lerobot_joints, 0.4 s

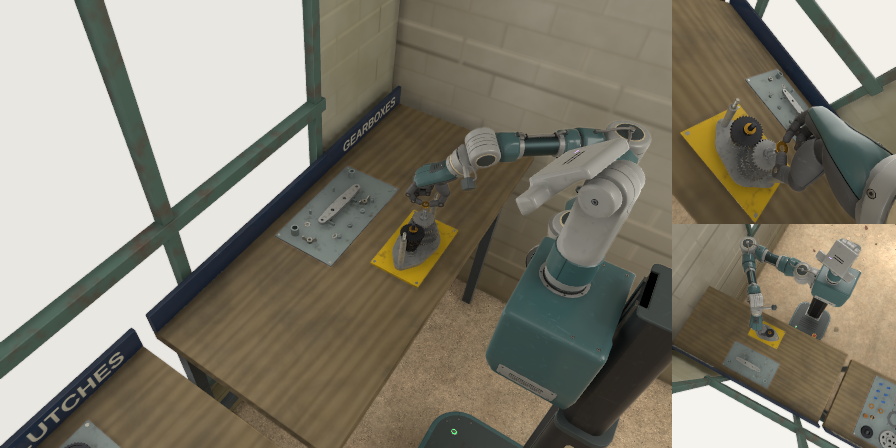R joints 77 93 -75 133 77 -56 24, 415 -272 142, 0 0 -100, 94 34 0, 8, tips 18 30 107, 18 61 109, 6 44 65, -10 43 57, -22 41 52. Torso joints 648. Base. Camera 64 644 1091, 39 -56 -73, -82 -57 0
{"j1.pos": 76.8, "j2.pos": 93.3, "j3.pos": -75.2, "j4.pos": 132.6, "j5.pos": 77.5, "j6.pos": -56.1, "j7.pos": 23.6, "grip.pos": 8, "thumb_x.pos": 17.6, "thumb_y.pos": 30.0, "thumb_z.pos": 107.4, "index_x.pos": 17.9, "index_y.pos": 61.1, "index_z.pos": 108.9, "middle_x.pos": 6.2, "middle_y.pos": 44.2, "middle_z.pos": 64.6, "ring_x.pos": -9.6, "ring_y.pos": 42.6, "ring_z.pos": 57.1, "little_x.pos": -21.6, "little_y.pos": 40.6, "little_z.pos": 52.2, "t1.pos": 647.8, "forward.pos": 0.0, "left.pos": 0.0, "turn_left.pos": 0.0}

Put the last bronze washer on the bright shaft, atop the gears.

{"j1.pos": 76.5, "j2.pos": 93.5, "j3.pos": -75.4, "j4.pos": 132.7, "j5.pos": 77.4, "j6.pos": -55.7, "j7.pos": 23.5, "grip.pos": 0, "thumb_x.pos": 17.4, "thumb_y.pos": 34.4, "thumb_z.pos": 105.0, "index_x.pos": 19.0, "index_y.pos": 54.9, "index_z.pos": 106.2, "middle_x.pos": 6.2, "middle_y.pos": 44.4, "middle_z.pos": 65.3, "ring_x.pos": -9.7, "ring_y.pos": 42.8, "ring_z.pos": 57.0, "little_x.pos": -21.2, "little_y.pos": 40.6, "little_z.pos": 52.2, "t1.pos": 647.8, "forward.pos": 0.0, "left.pos": 0.0, "turn_left.pos": 0.0}
